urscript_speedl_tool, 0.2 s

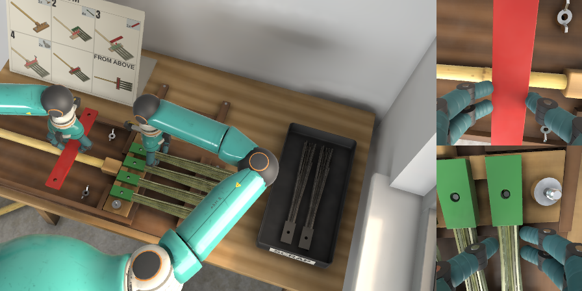R -122 1235 621, 4 100 -2, 30 0 95, 22, tips 0 -20 145, 12 19 146, -12 19 146. L -351 1186 618, -9 100 3, 95 9 -29, 33, tips 0 25 145, 12 -24 146, -12 -25 146. Base. Camera 1269, 3 88 47, 100 -4 0

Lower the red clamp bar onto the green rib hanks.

speedl(in_tool([-0.006, 0.001, -0.092, 0.00, 0.00, -0.09]), a=5) # right
rq_move(211) # right
set_thumb([0.000, 0.000, 0.000]) # right
set_index([0.000, 0.000, 0.000]) # right
set_middle([0.000, 0.000, 0.000]) # right
speedl(in_tool([0.000, 0.000, 0.000, 0.00, 0.00, 0.00]), a=5) # left
rq_move(219) # left
set_thumb([0.000, 0.000, 0.000]) # left
set_index([0.000, 0.000, 0.000]) # left
set_middle([0.000, 0.000, 0.000]) # left
set_base([0.000, 0.000, 0.00])
